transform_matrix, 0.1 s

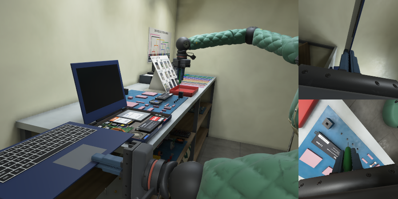R 731 -392 154, 0 -1 -100, -85 53 0, 17. L 654 613 89, 100 0 0, 0 0 100, 3. Base. Camera 392 999 343, 35 -91 -23, -93 -37 6
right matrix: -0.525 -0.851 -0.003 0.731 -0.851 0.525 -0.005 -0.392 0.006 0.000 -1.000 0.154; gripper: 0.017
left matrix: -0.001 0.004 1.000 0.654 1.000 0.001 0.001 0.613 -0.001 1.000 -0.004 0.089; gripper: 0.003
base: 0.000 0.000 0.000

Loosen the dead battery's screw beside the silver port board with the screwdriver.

right matrix: -0.792 -0.611 -0.001 0.725 -0.611 0.792 -0.004 -0.329 0.004 -0.002 -1.000 0.152; gripper: 0.000
left matrix: -0.001 -0.007 1.000 0.654 1.000 0.002 0.001 0.614 -0.002 1.000 0.007 0.089; gripper: 0.000
